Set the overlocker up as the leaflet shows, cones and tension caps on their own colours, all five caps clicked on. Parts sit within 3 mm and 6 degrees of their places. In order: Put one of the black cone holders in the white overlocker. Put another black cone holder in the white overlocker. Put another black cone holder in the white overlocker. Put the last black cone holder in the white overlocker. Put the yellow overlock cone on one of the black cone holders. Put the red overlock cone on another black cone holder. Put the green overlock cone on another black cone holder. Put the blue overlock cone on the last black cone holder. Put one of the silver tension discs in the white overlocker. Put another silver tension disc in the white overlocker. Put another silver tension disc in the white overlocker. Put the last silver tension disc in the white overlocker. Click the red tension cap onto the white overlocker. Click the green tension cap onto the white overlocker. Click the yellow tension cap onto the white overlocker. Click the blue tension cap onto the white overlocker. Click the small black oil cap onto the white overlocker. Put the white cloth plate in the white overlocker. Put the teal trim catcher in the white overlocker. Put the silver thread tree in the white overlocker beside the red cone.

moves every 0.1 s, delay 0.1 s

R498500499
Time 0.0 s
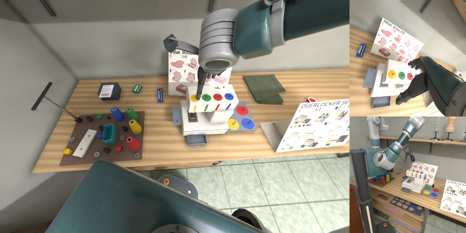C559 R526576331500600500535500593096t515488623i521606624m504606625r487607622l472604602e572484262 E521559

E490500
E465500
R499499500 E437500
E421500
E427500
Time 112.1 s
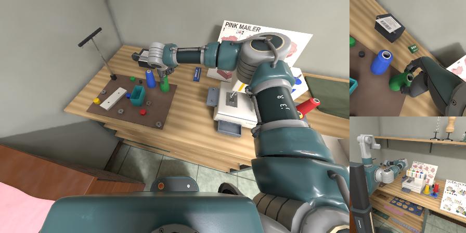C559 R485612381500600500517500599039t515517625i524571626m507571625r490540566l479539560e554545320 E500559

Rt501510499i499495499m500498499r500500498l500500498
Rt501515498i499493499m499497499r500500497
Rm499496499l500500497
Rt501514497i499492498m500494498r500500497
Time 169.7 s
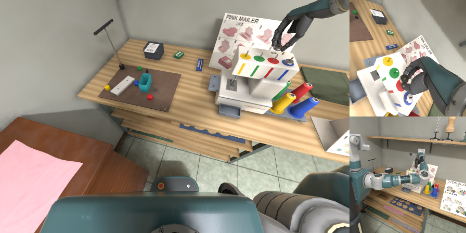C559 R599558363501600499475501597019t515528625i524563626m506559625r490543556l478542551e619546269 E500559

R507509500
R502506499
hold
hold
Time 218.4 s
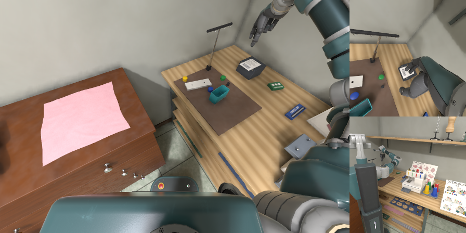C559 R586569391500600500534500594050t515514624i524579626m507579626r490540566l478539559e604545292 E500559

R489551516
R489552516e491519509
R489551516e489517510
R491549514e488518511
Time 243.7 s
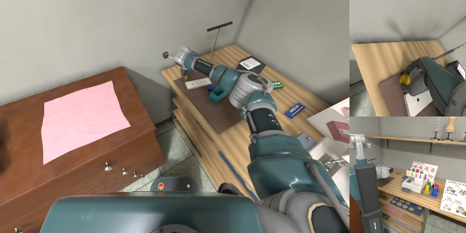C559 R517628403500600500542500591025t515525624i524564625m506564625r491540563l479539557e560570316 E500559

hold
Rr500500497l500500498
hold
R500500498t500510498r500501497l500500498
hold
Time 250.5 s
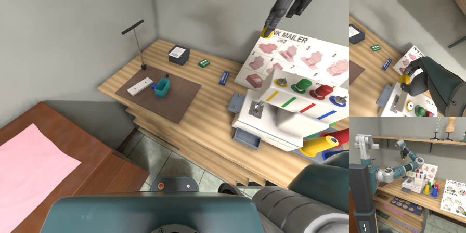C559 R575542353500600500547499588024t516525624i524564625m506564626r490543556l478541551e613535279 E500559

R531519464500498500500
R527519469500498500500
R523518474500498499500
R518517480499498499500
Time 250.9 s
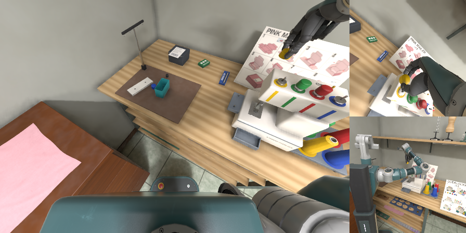C559 R586549339500600500545500589024t516525624i524564625m506564626r490543556l478541551e622543260 E500559

R514516484
R508514490
R503511494500499500500t500513497
R500506498
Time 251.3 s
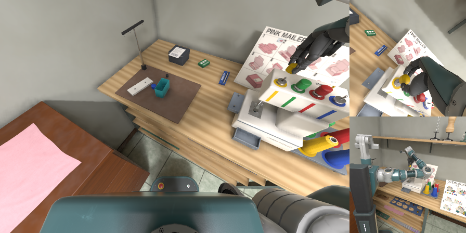C559 R594557332501600500543500590024t516525624i524564625m506564626r490543556l478541551e625546248 E500559

R499502499
hold
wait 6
R498499500
hold
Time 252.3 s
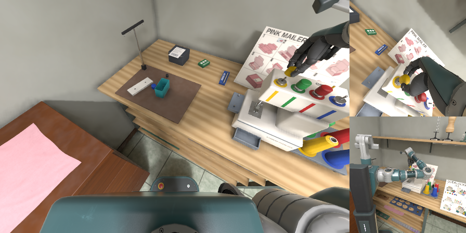C559 R595559331501600500542500591024t516525624i524564625m506564626r490543556l478541551e625547247 E500559

hold
hold
R499503498
R499506498
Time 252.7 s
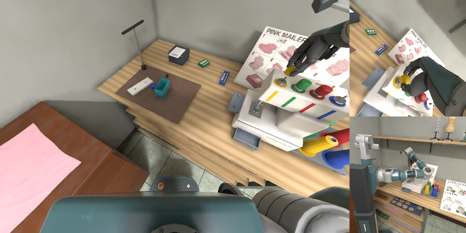C559 R595559332501600500542500591024t516525624i524564625m506564626r490543556l478541551e625547247 E500559

R499507499
R499506499
R498506499
R499506499
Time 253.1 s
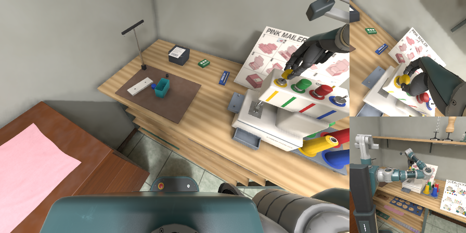C559 R595562331501600500542500591024t516525624i524564625m506564626r490543556l478541551e625547246 E500559

R499505499
R499504499
hold
hold
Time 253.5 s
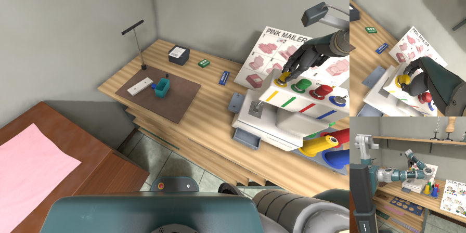C559 R595564331501600500542500591024t516525624i524564625m506564626r490543556l478541551e625548245 E500559

hold
R499501499t500507499i499497499m500497499
Rt500501500i500499500m500499500
Rt500499500i500501500m500501500
R498497499t500499500i500502500m500502500
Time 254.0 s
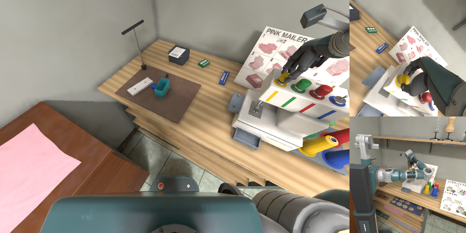C559 R595565331501600500542500591026t515524625i524565625m506564626r490543556l478541551e625548244 E500559

R498494499t500498500i500503500m500502500
R498491499t500498500i500503500m500503500
R499489500t500492500i500509500m500511500r500500503l500499503
R500488503t500492500i500510500m500512499r500499504
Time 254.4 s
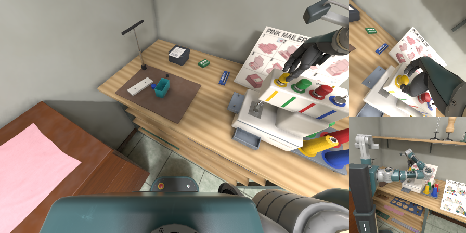C559 R595563331501600500542500591032t515521624i524568625m507568626r490543556l478541551e625548245 E500559

R504490511t500495500m500509499r500498507l501498506
R507495518t500499500i499504500l500499504
R507500517r499500504l500500502
R504503510r500500502l500500502
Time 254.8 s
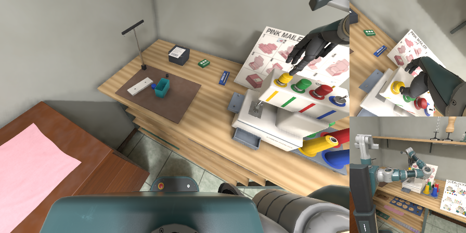C559 R597560337500600499542500591048t515515624i524577625m507578625r490541563l478539557e625547250 E500559

R501505503r500500502l501499503
R499507499
R499510499r500499501
R499512499r500499501
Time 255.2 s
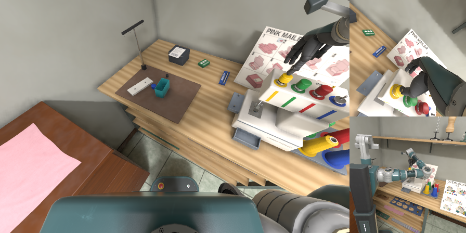C559 R598562339500600500542500591048t515516624i523578625m507578625r490541565l479539559e625547251 E500559

R500516499
R500520500
R501521500
R501519501t500498501
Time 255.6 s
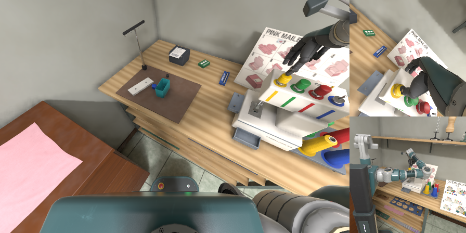C559 R598563340500600500542500591047t515517624i523578625m507578625r490540566l479538560e626547251 E500559

R501513501
R501505502t499497502
R500497501
R498492498
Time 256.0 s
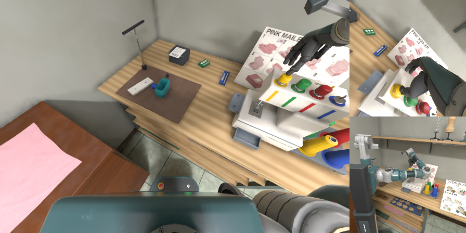C559 R598562339499600498542502591048t516515624i523578625m507578625r490540566l479538560e625547251 E500559

R494491490
R490493483
R490498480t500501499
R492502482
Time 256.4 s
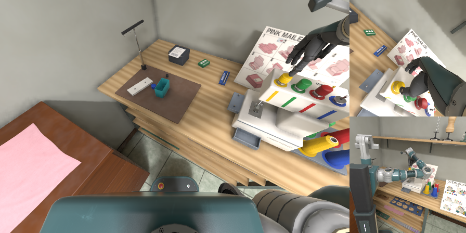C559 R596560335501600500542500591049t515514625i523578625m507578625r490540566l479538560e625547250 E500559

R494503489
hold
hold
hold
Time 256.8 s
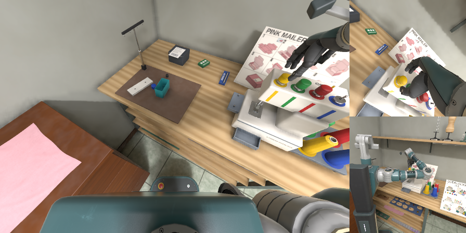C559 R594561331501600500542500591048t515515624i523578625m507578625r490540566l479538560e625547246 E500559

R499506499t500503500i500497500m500497500
R499513499t500505500i500495500m500495500
R499513499
R499509499t500504500i500495500m500495500
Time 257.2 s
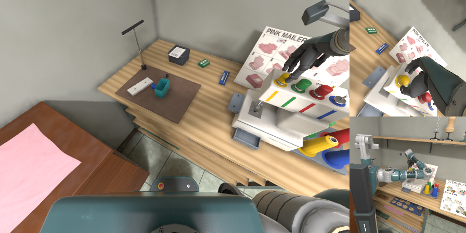C559 R594564331501600499542500591041t515519624i523574625m507575625r490540566l479538560e625548245 E500559

R499504499t500504500i500495500m500495500
R499501499i500495500m500495500
Rt500504500i500495500m500495500
Rt500504500i500495500m500495500
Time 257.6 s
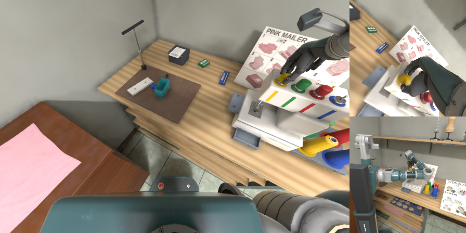C559 R594566331501600500542500591031t515522624i523568625m507569625r490540566l479538560e625548244 E500559

Rt500499500i500495500m500495500
Rt500499500i500495500m500495500
R499498499t500503500i500499500m500499500
R498496498t501509498i500499499m500499499r500501499l500501499
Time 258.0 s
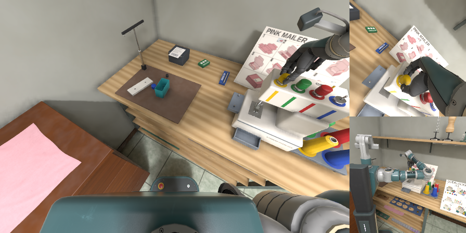C559 R594566332501600500542500591028t515522625i524564626m507565626r490540566l479538560e625548244 E500559

R498496498t501514497i499497498m500497498r500500497l501500497
R499496499t501513497i499495498m499495497
Ri499493499m499493498r500500497l501500497
R499497500r500500497l501500497
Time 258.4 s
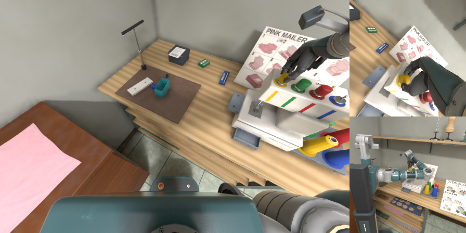C559 R594565331500600499542500591025t515525624i524565625m506566625r490540564l479539557e625548244 E500559

R499497499i499494499r500500497
Rm500495498r500500497l500500498
hold
Rr500501497l500501498
Rt501509498i500496498m500496498r500500498
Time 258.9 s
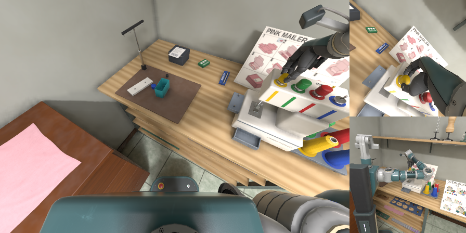C559 R594565331501600500542500591025t515525624i523563626m506565625r491540559l479539553e625548244 E500559

R499500499t500503500i500499500m500499500r500500501l501500500
R499501499t500499500i500501500m500501500l500499501
Rt500499500
R498497499t500498500i500502500m500502500l500500501
R496487500t500498500i500503500m500503500
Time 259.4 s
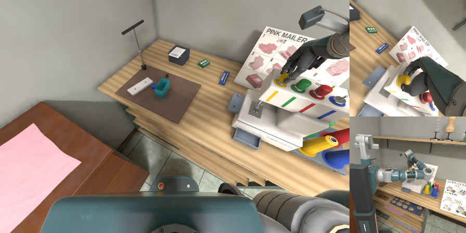C559 R594565331501600500542500591027t515523624i524565626m506566626r491540560l479539553e626548244 E500559

R492477502t500495500i500507500m500507500r500500501l500500501
R480470507t500490500i500513500m500511500r500500502l500500502
R468468513t500492500m500510500r500499503e491487541
R459469518499500499500t500496500l500500502e486481549
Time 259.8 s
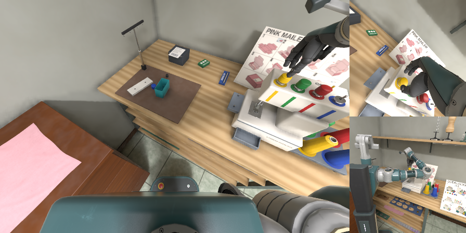C559 R592559332500600500542500591036t515520625i524570626m506571626r491540560l479539554e624547252 E500559

R455471520499500498500r499500502l500500502
R453475521499501498500r499500502
R453478523l500500502e474475544
R453481524500501498500r500500502e472466535
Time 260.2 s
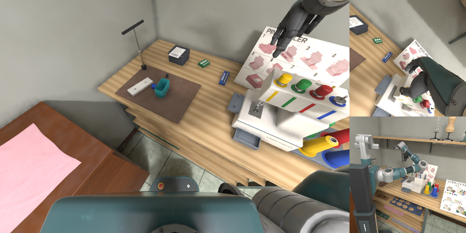C559 R576547340502600499542500591050t515514625i524579626m506579626r490539563l479539557e616538273 E500559

R451483524499501497500l500500502e469459529
R449488523499501497500r500501501e465458526
R448494522499500498500e464460521
R448504520499499498500e464466518
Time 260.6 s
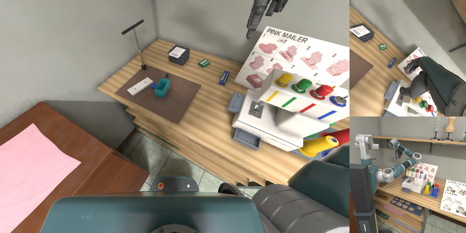C559 R554539352506600497544500590050t515514625i524579626m506579626r490540566l478539559e603522287 E500559

R449512518500499498500e464479521
R451521516500499498500e465493525
R454528516e467502526
R456532516500499499500
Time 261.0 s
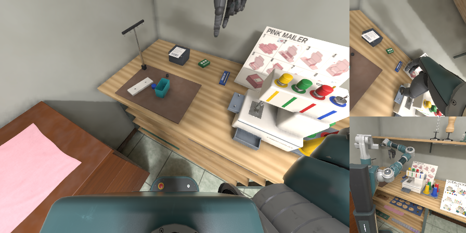C559 R533543360509599495543500590050t515514625i524579626m506579626r490540566l478539560e587512296 E500559

R458533514500499499500
R458535513500499499500
R459536513500499499500
R460538514e466515520
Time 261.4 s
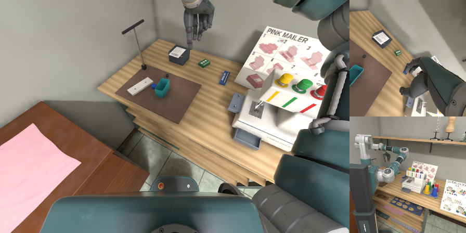C559 R516557366511599495542500591050t515514625i524579626m506579626r490540566l478539560e573515306 E500559

R462539514500499500500e465516518
R463539513e465519517
R464540512500500499500e464526517
R464541512
